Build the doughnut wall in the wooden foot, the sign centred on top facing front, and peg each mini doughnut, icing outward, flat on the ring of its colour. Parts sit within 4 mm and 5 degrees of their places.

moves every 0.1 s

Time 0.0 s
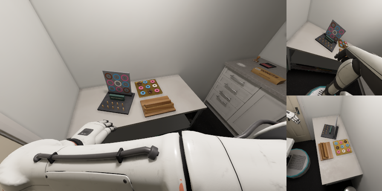C545 R450627294501600500513499599136t521485675i530648677m506649678r482650673l460647646e549532252 E508545

R501499500
R504502507501500500500t500506501i500494501m500494500r500494500l500496502
R509505517504499499500t500511501i500489501m500488500r500488500l500492504
R515509528506499498500t500511501i500488500m500488500r500488500
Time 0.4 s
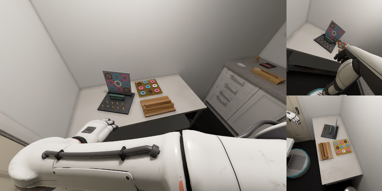C545 R452628299502600504512496599124t521493677i530639678m506640678r482640673l460641649e549532252 E508545

R518511536508500498500t500512500i500489500m500488500r500488500
R520513542509500497500t500512500i500488500m500488500r500488500l501497502
R521514544510500496500t500512500i500488500m500488500r500488500l501496502
R521514544509500496500t500512500i500489500m500488500r500488500l500496502
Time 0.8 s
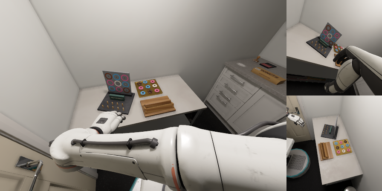C545 R460634318507599515511484598094t521508677i530623678m506624678r482625673l461636651e549532252 E508545

R521513543508500496500t500511500i500488500m500488500r500488500l500493503
R521514544508500495500t500510500i500488500m500488500r500488500l500492503
R520514544507500495500t500509500i500488500m500488500r500488500l501491503
R520514544506501496500t500509500i500488500m500488500r500488500l500490501
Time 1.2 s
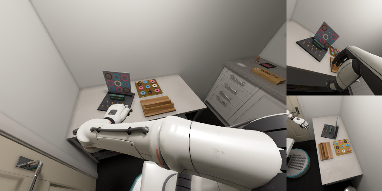C545 R469640337514596523509475596065t521521677i530607678m506608678r482609673l461626655e544532253 E508545

R521513544506501496500t500509500i500489500m500488500r500488500l500487500
R521513544505500496500t500509500i500495500m500495500r500495500l500490500
R520513542504500496500t500509500i500497500m500496500r500497500l500489500
R519512538504501496500t500501500i500497500l500487500
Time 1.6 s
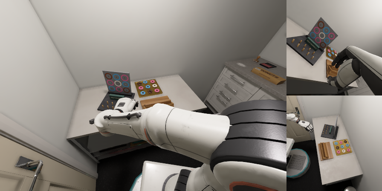C545 R478646355520594527508471595045t521533677i530599678m506599678r482600673l461610655e537533257 E508545

R515509531504500497500t500499500i500499500l500500499
R511506524503500498500t500501500i500499500r500499500l500499500
R509504518t500508498i500497499m500498499l500496500
R506503513502500499500t500503500i500501500m500499500l500496500
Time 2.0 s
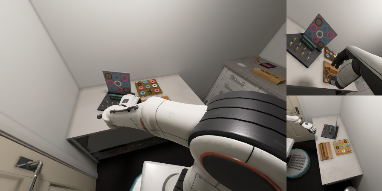C545 R482649365522593529507469595040t521536676i530596678m506597677r482599673l461604655e533534262 E508545

R505502509t500501500i500501500m500501500l500496500
R503501505
Rm500501500
hold
hold
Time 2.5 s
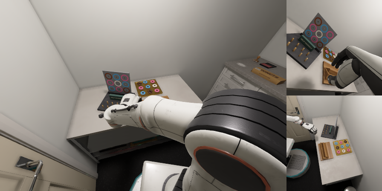C545 R483650367523593530507468594042t521535676i530598678m506599678r482599673l461602655e532534264 E508545

hold
hold
R502499499
hold
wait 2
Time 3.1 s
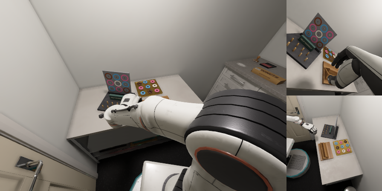C545 R483649367523593530507467594042t521535676i530598678m506599678r482599673l461602655e532534263 E508545

B502503500
B506512500
B512524500
B519535500
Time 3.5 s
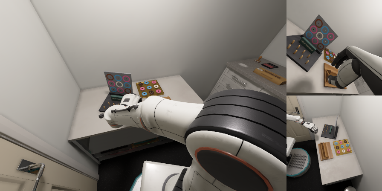C545 R483649367522593531507467594042t521535676i530598678m506599678r482599673l461602655e533534263 E508545

B524543501
B527550501
B529554501
B530556500
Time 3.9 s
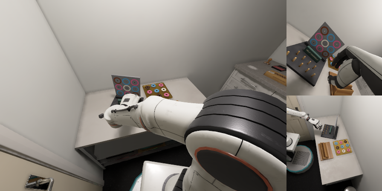C545 R483649367523593530507467594042t521535676i530598678m506599678r482599673l461602655e535534261 E508545

B529554500
B527552500
B524545501
B519536501
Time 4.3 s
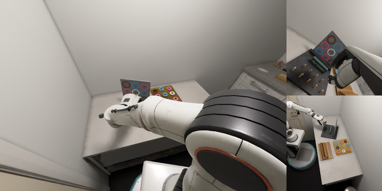C545 R484650367523593530507468594042t521535676i530598678m506599678r482599673l461602655e535534262 E508545

B514525500
B508514500
hold
hold
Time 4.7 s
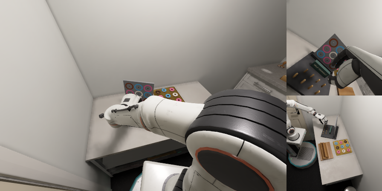C545 R484649367523593530507468594042t521535676i530598678m506599678r482599673l461602655e532534263 E508545

hold
hold
hold
hold
hold
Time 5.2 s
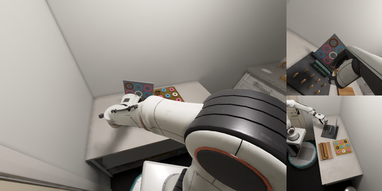C545 R483649367523593530507467594042t521535676i530598678m506599678r482599673l461602655e532534263 E508545

R503507511
R505515524
R507524534
R508528539
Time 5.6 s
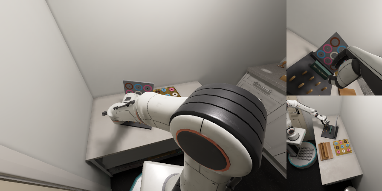C545 R485656376523593530507468595042t521535676i530598678m506599678r482599673l461602655e527536270 E508545

R508529535
R507526528
R505520519
R503515514
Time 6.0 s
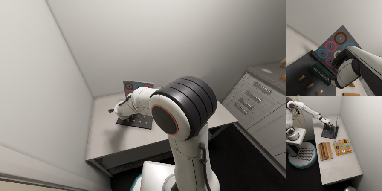C545 R487667388523593529507469595042t521535676i530598678m506599678r482599673l461602655e520541282 E508545

R502510509
R501506506
R501502502
hold
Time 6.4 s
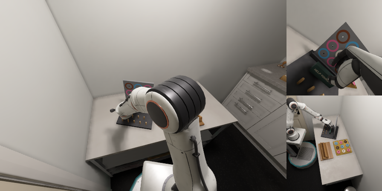C545 R487671391523593530507468594042t521535676i530598678m506599678r482599673l461602655e518543286 E508545

hold
hold
hold
R502506501501501499500
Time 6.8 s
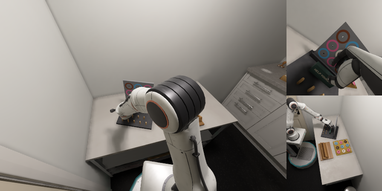C545 R487671392523593530507468594042t521535676i530598678m506599678r482599673l461602655e518543286 E508545

R503514503
R502520504
R502522503
R502521502
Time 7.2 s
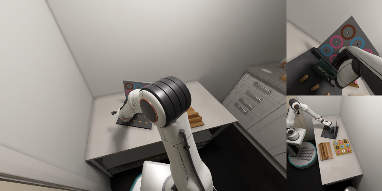C545 R488680393524592530507467594042t521535676i530598678m506599678r482599673l461602655e514547291 E508545

R501517500
R501512499
R501508499
R501504499
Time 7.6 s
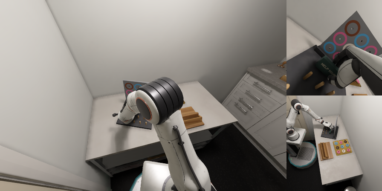C545 R488685393524592530507467594042t521535676i530598678m506599678r482599673l461602655e512551295 E508545

R500501499
R500500499
hold
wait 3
Rt500504500i500496500m500495500r500495500l500495500
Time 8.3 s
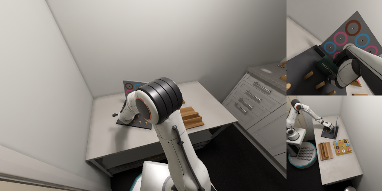C545 R488686393524592531507467594041t521535676i530598678m506599678r482599673l461602655e512551295 E508545

hold
Rt500504500i500495500m500495500r500495500l500495500
Rt500503500i500495500m500495500r500495500l500495500
Rt500503500i500495500m500495500r500495500l500495500
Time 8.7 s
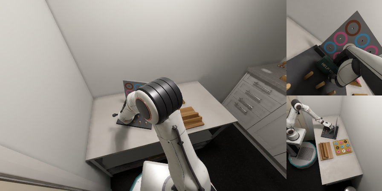C545 R488686393524592531507467594029t522540676i530591678m506591678r482591673l460594655e512551295 E508545

Rt500503500i500495500m500495500r500495500l500494500
Rt500504500i500495500m500495500r500495500l500494500
Ri500495500m500495500r500495500l501494500
Rt500504500i501500500m500495500r500498500l501494500
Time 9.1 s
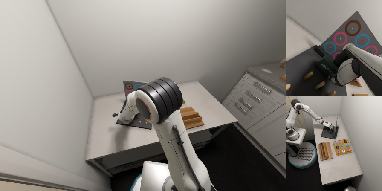C545 R488686393524592531507467594022t522543677i530586678m506586678r482586673l461586655e512551295 E508545

Rt500503499i500498499m500500499l500497500
Rt500509497i500495498m500499498r500498499
Rt501514496i499492498m500497498r500497499
hold
Ri499492498m500496499l500499500
Rt501513497m500495499
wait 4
R502499499
hold
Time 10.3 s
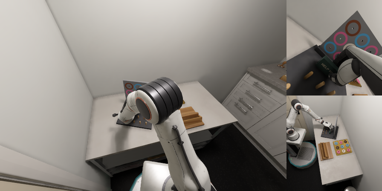C545 R488686393524592530507467594019t522545676i529586678m505585678r482586673l461583655e512551295 E508545

hold
R501486498
R502472498500501500500
R501456499
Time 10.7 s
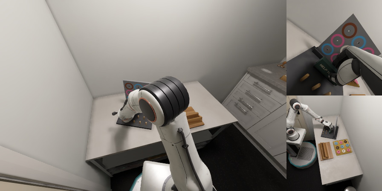C545 R489679393524592530508467594019t522545676i529585678m505585678r482585673l461583655e514548292 E508545

R500448500499500500500
R500449501497500500500
R501451501496500501500t499514496
R501452501496500501500
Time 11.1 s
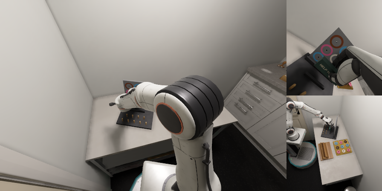C545 R489657393523594526508471595019t522545676i529585678m505585678r482585673l461583655e523540281 E508545

R501453500497500501500
R500452501497500501500
R501451501496500501500
R502449501496500500500
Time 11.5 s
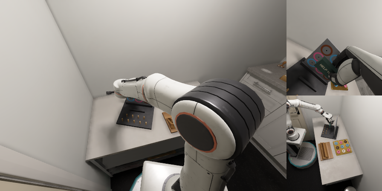C545 R489637394522595521508476597019t522545676i529585678m505585678r482585673l461583655e530536273 E508545

R502447501496500500500
R501446503495500501500
R502449506495500501500
R505456518
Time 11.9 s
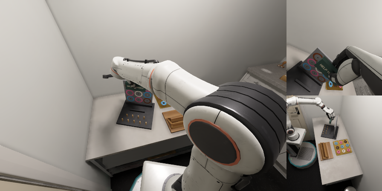C545 R489615396521597515509483598019t522545676i529585678m505585678r482585673l461583655e534535269 E508545

R507466529498500500500
R507482534
R507494532
R506504522
